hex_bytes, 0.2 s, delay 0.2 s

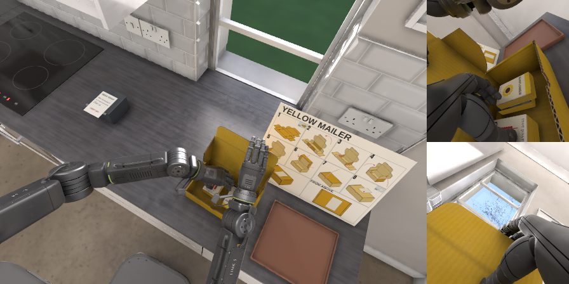R 143 608 317, 27 26 93, 7 -97 25, 81, tips 13 -10 103, 18 89 104, 4 90 105, -10 90 102, -23 87 86. L 64 786 265, 25 97 -2, -96 25 10, 49, tips 13 -9 104, 18 -70 105, 3 -71 105, -11 -71 102, -23 -73 91. Base. Camera 844, 5 87 49, 100 -5 0

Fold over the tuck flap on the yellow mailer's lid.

8487AA7168008008000008008008008008008008008008008008008008008008008008008008008008004C8800800800800800800800800800800800800800800800800800800
